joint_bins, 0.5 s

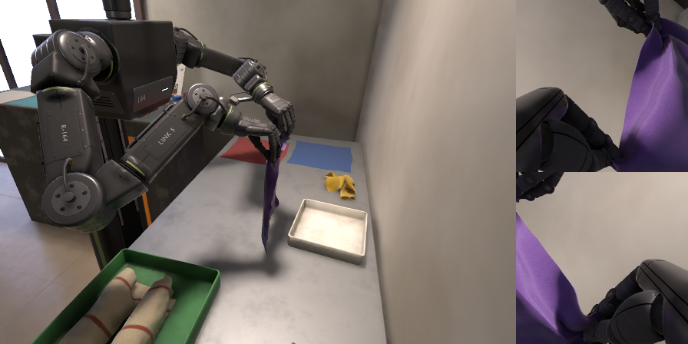R joints 29 39 -38 135 14 -76 33, 496 -119 1093, 42 0 -91, 84 37 39, 0, tips 13 33 106, 19 41 105, 5 42 107, -11 39 102, -23 40 92. L joints 64 42 -74 128 26 -67 42, 495 43 1093, 39 0 -92, -71 64 -30, 0, tips 9 -39 103, 17 -38 104, 4 -43 106, -11 -38 102, -23 -40 92. Torso joints 831. Base. Camera 613 -721 1383, -21 85 -48, 97 26 3

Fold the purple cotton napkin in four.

105 128 119 128 112 136 135 1 128 128 128 128 128 128 128 128 128 128 128 128 128 128 128 107 134 121 131 115 135 133 0 128 128 128 128 128 128 128 128 128 128 128 128 128 128 128 128 128 128 128
